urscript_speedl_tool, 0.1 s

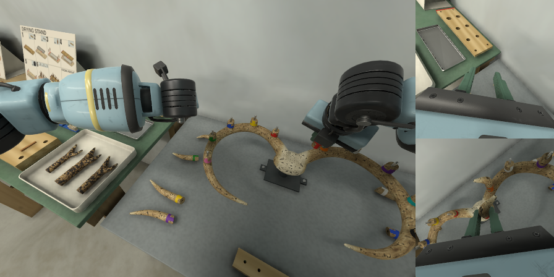R 292 311 297, 29 87 40, 70 9 -71, 19. L -109 308 447, -25 59 76, 95 0 31, 41. Base. Head 0 46. Camera 537, 0 72 70, 100 0 0

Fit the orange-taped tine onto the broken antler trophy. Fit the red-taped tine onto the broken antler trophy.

speedl(in_tool([0.003, -0.009, 0.003, 0.00, 0.00, 0.00]), a=5) # right
rq_move(252) # right
speedl(in_tool([0.000, 0.000, 0.000, 0.00, 0.00, 0.00]), a=5) # left
rq_move(159) # left
set_base([0.000, 0.000, 0.00])
set_head([0.00, 0.00])
